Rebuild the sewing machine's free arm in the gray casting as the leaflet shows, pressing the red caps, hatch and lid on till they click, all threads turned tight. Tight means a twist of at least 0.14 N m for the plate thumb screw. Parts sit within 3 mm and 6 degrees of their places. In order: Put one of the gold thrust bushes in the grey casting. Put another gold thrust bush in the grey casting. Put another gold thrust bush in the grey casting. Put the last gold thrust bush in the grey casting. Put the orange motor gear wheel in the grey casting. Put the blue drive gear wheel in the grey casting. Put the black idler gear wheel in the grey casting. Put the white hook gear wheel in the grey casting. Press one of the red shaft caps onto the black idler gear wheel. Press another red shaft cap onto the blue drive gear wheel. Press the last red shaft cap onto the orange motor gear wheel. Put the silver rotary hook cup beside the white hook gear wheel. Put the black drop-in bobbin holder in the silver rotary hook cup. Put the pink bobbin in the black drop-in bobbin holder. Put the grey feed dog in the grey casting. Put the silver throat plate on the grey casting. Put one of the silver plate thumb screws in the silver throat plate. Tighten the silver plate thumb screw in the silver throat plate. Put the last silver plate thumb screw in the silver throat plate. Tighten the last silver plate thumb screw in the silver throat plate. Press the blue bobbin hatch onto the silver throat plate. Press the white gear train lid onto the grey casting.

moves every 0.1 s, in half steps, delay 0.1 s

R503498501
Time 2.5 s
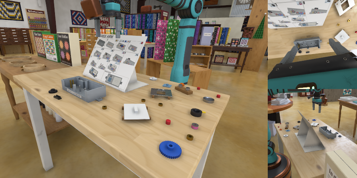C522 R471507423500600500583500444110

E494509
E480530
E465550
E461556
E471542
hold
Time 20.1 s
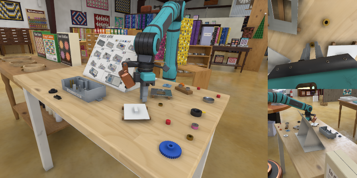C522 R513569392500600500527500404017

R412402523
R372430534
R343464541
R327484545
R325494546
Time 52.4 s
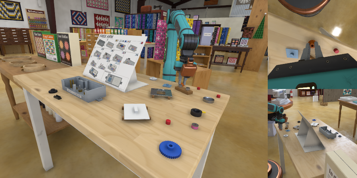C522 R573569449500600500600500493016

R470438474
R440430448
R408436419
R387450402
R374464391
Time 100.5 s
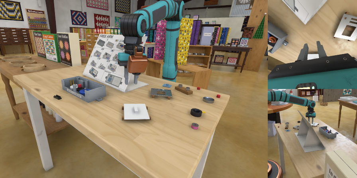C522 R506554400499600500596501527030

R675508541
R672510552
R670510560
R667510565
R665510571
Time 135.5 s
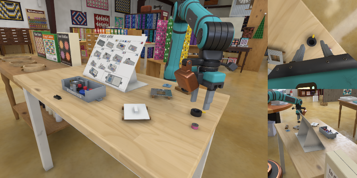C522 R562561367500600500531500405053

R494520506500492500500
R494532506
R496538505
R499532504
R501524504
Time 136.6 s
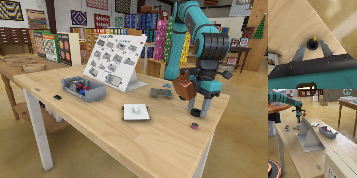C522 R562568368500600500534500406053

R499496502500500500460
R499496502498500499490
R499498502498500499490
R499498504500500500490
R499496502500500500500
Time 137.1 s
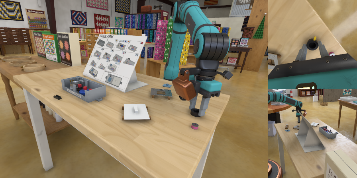C522 R561568368500600500534500406038

R499496502
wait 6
R498498506
hold
hold
hold
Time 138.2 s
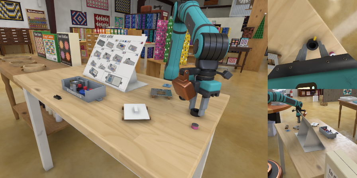C522 R561568368500600500534500406038

hold
R499476502
R497452503500496500500
R482414508500482500500
R462392516500466500500
R421400532500448500500
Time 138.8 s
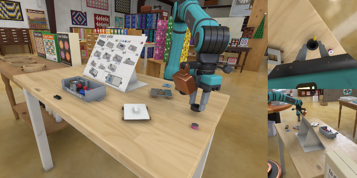C522 R560562368500600500538500408038

R386428546500434500500
R355460557500424500500
R341482563500416500500
R335492566499410502500
R334494567499404501500
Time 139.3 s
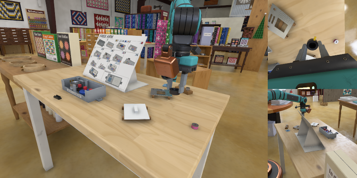C522 R538551377501600500574499433038

R333496567498400501500
R332498566498398501500
R333498566499396503500
R332498567499394502500
R334498567500394502500
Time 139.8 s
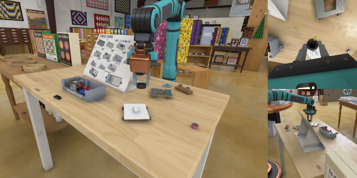C522 R507550389501600500600499491038

R333498567500394502500
R333498566500394502500
R334498566499396502500
R334500565501398503500
R334500565501402503500
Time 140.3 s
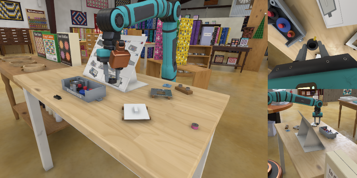C522 R476550401501600499583500556038

R334498566502408501500
R334498566501412501500
R338502565501420502500
R347508560501428502500
R375516550501444502500
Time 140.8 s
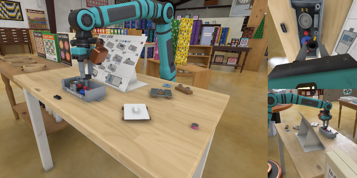C522 R445551412501600500538500593038

R409522537501460502500
R446518521501476502500
hold
hold
hold
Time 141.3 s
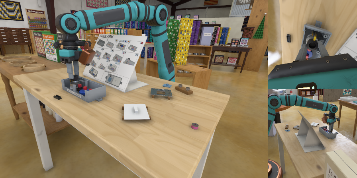C522 R430554418500600500516500599038

hold
hold
hold
hold
R506498499
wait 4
R504506497500502500500
R506516497
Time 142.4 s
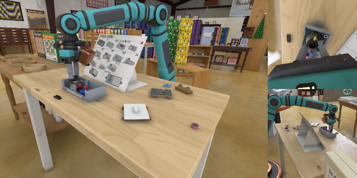C522 R430554418500600500516500599038

R506524497
R504524497
R504520499
R502516500
R502514502
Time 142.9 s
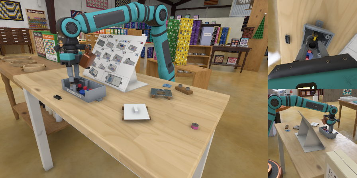C522 R430558417500600500517500599038

R502510502
R502506502
R502502500
hold
hold
R502500500498500500510
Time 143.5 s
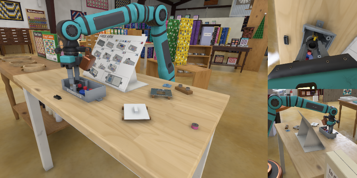C522 R430560417500600500517500599038

R502500500498500500507
hold
hold
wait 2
R506478499
R515458493
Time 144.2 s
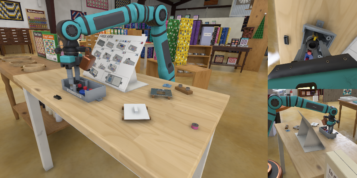C522 R430560417500600500517500599045

R552448473500502500500
R593450449
R631468426
R653482412500502500489
R662492408
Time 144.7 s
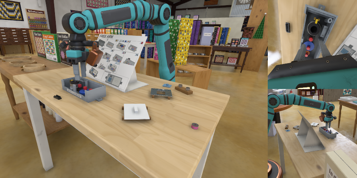C522 R443553410500600500518500598045

R666494407500504500500
R668496406
R667496405
R667496406498502498500
R667498405498504498500
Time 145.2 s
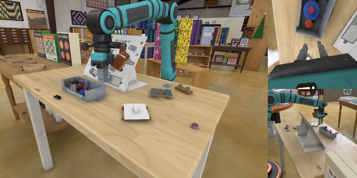C522 R474553392500600501520499598034

R666498405
R666498404
R666498405500502498500
R666496406500504498500
R666498406
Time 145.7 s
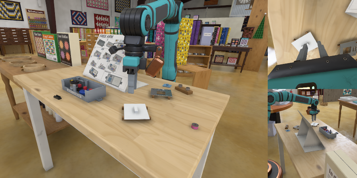C522 R507553373500600500522500598034

R667498405
R667498406500502498500
R665498406
R659510409500502498500
R648524415498502499500
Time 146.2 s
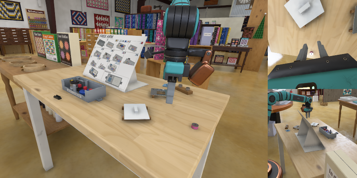C522 R535553357500600501523499597034

R614544435
R574554459498502499500
R536546481
hold
hold
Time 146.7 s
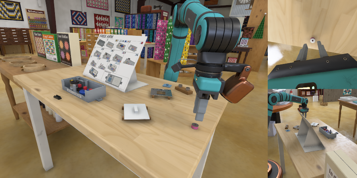C522 R553561346500600500525500597034

hold
R500498502500500500500
hold
R500498502
R497508505
R496518507
R494530508
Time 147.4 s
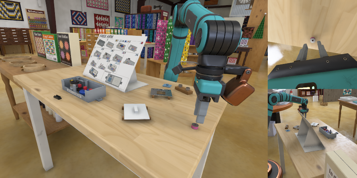C522 R553562346500600500525500597034

R496534507
R497530505
R499522502
hold
hold
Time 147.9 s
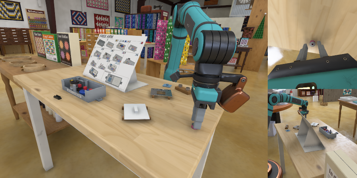C522 R552568347500600500525500597034

R500500502
R500498502500500500466
hold
hold
hold
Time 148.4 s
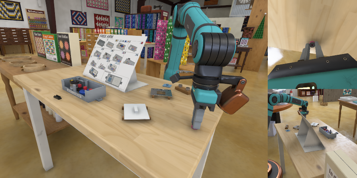C522 R552569347500600500525500597019

hold
hold
hold
R499498504
R497498505
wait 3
R499476502
R495452505
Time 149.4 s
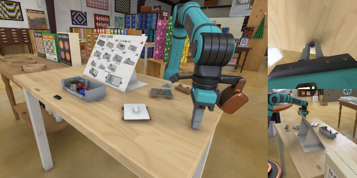C522 R552569347500600500525500597019

R483414513
R465390523
R428400543
R393428565
R366460580
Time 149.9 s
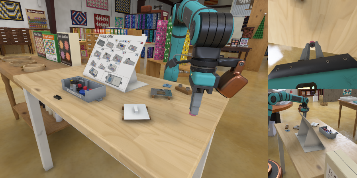C522 R548555349500600500525500597019

R352480589
R348492592
R346496593
R346498593
R344498593
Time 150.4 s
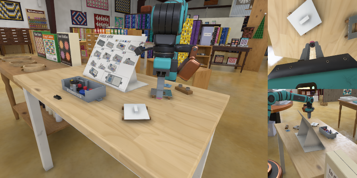C522 R519551366501600500525500597019

R344498593
R344498593
R344500593
R344500593
R344498593
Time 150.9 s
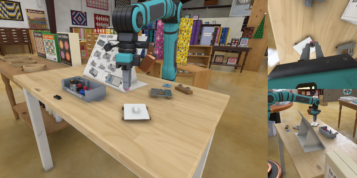C522 R493551381501600500525500597019

R344498593
R344498591
R344500591
R346500591
R346500591
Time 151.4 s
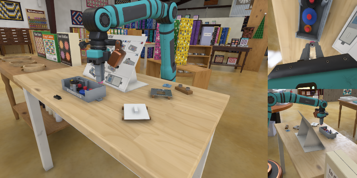C522 R464551398501600500525500597019

R350502590
R357508586
R382516571
R412522553
R448520532
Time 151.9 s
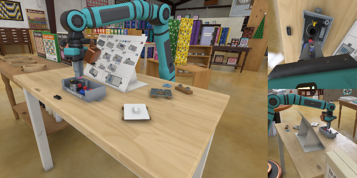C522 R436552414501600500525500597019

hold
hold
hold
hold
hold
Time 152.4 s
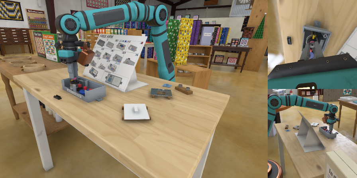C522 R430555418500600500525500597019

hold
hold
R506496499
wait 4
R506504499
R507510496
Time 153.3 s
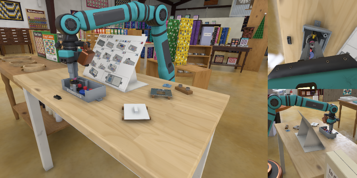C522 R430555418500600500525500597019

R509520496
R507524496
R504520499
hold
hold
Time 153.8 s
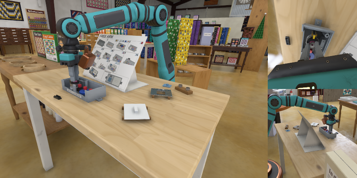C522 R431559417500600500525500597019

hold
hold
R502498501500500500510
R502498501500500500508
hold
hold
